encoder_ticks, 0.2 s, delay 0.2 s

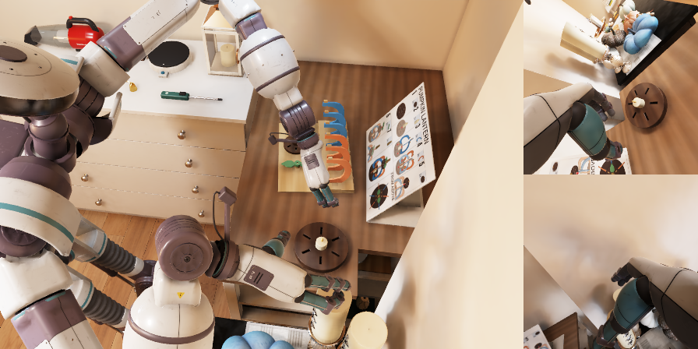R joints 67 48 -12 136 44 -105 104, 635 -258 524, 53 53 -66, 69 -72 -2, 119, tips 21 -14 152, 30 130 154, 6 130 155. L joints 138 41 -146 109 84 -6 -20, 724 155 180, 45 7 -89, -14 99 1, 58, tips 21 -18 153, 34 -97 155, 9 -96 154. Torso joints 504. Base. Camera 574 -627 1253, -4 62 -79, 100 3 -3
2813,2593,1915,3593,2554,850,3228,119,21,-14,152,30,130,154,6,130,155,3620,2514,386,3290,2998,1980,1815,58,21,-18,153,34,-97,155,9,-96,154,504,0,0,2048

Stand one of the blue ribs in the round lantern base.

2823,2591,1913,3595,2554,843,3230,119,21,-14,152,30,130,154,6,130,155,3531,2646,559,3250,3286,1801,1437,29,21,-33,153,34,-82,155,9,-81,154,503,0,0,2048
